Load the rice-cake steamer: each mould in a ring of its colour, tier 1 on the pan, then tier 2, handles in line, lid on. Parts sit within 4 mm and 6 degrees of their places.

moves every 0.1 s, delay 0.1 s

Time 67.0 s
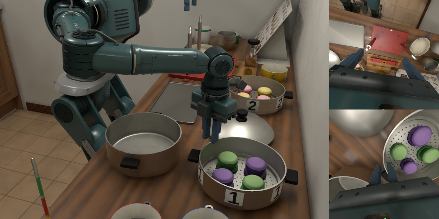C530 R525619423501600500568500427018e452556411 L524565587499600501532500595110e495518655

R499529500
R500519500
R500509501
hold
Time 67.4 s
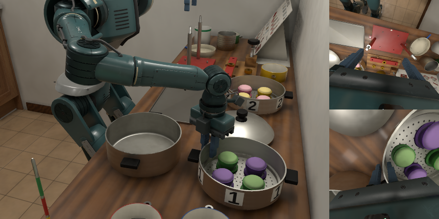C530 R525629423501600500568500427018e453559411 L524565587499600501532500595110e495518655

hold
R500499499500500501482
hold
R500500500500500500500
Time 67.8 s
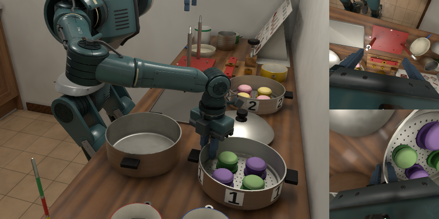C530 R525630423500600500568500427014e453559411 L524565587499600500532500595110e495518655

hold
hold
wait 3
R500494501
R499485502500501500500e497490498
